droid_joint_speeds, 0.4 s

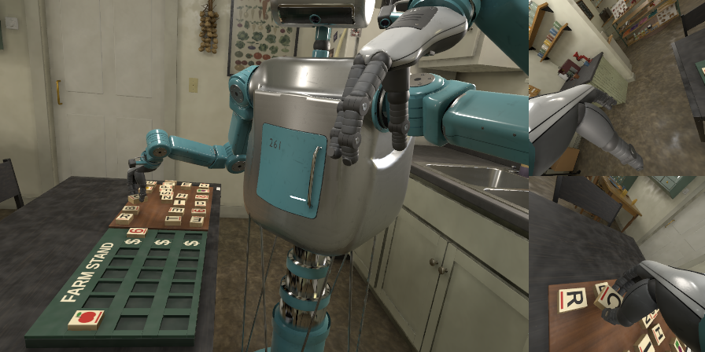R joints -19 27 28 123 -1 -98 73, 262 -538 833, 0 0 -100, 6 -100 0, 35, tips 16 22 124, 21 72 125, 4 72 125. L joints 68 73 -18 131 83 -105 46, 387 339 1183, 0 0 -100, -100 0 0, 96, tips 15 12 123, 21 -106 124, 4 -106 125. Torso joints 320. Base. Camera 709 509 1234, -68 -69 -27, -73 68 9

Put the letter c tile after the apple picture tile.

[0.05, 0.23, -0.67, 0.28, 0.14, 0.42, -0.50, 0.79, 0.002, -0.006, 0.000, 0.001, 0.002, 0.000, 0.000, 0.002, 0.000, 0.00, 0.00, 0.00, 0.00, 0.00, 0.00, 0.00, 0.00, 0.000, 0.000, 0.000, 0.000, 0.000, 0.000, 0.000, 0.000, 0.000, 0.000, 0.000, 0.000, 0.000]
